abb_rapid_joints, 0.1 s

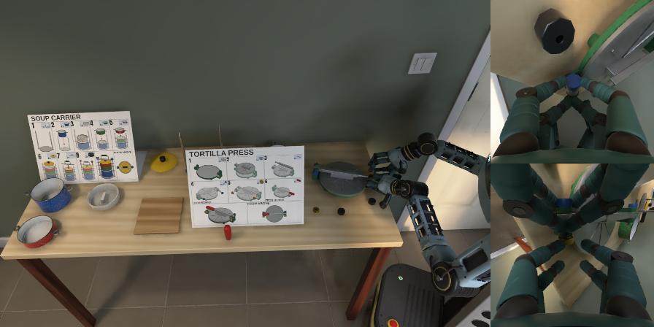R joints -29 -1 -2 132 9 -61 -13, 413 -186 54, 67 18 -73, 71 14 69, 21, tips 19 -17 130, 19 20 131, -19 20 131, -19 -20 131. L joints 11 12 -61 104 -2 -51 -112, 400 -125 43, 54 -55 -63, 82 18 54, 15, tips 18 17 130, 19 -14 130, -19 -5 131, -19 4 131. Torso joints 739. Base. Camera 447 894 1080, 32 -63 -71, -90 -43 -4
T_ROB_R: MoveAbsJ [-28.8,-0.8,-2.1,131.8,8.9,-60.7,-12.9], vmax, fine, tool0;
T_ROB_R: g_MoveTo 21.0;
T_ROB_R: Set_thumb [18.5,-17.2,130.0];
T_ROB_R: Set_index [18.6,20.0,130.8];
T_ROB_R: Set_middle [-18.6,19.7,130.9];
T_ROB_R: Set_ring [-18.6,-20.0,131.2];
T_ROB_L: MoveAbsJ [11.2,11.6,-61.5,104.2,-2.3,-51.1,-111.8], vmax, fine, tool0;
T_ROB_L: g_MoveTo 14.8;
T_ROB_L: Set_thumb [18.3,17.1,129.9];
T_ROB_L: Set_index [18.6,-13.9,130.1];
T_ROB_L: Set_middle [-18.6,-5.0,130.8];
T_ROB_L: Set_ring [-18.6,4.2,130.6];
Set_torso [739.1];
Set_base [0.0,0.0,0.0];

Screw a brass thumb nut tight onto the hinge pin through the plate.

T_ROB_R: MoveAbsJ [-34.8,0.6,-1.9,130.2,12.4,-46.8,-15.4], vmax, fine, tool0;
T_ROB_R: g_MoveTo 23.8;
T_ROB_R: Set_thumb [18.5,-20.2,131.1];
T_ROB_R: Set_index [18.6,20.4,130.8];
T_ROB_R: Set_middle [-18.6,20.1,130.9];
T_ROB_R: Set_ring [-18.6,-20.5,131.2];
T_ROB_L: MoveAbsJ [11.0,11.6,-61.5,104.4,-2.5,-51.2,-111.7], vmax, fine, tool0;
T_ROB_L: g_MoveTo 0.5;
T_ROB_L: Set_thumb [19.2,-9.0,116.9];
T_ROB_L: Set_index [19.6,24.1,104.1];
T_ROB_L: Set_middle [-18.6,32.8,99.3];
T_ROB_L: Set_ring [-18.6,-33.3,99.0];
Set_base [0.0,0.1,0.0];
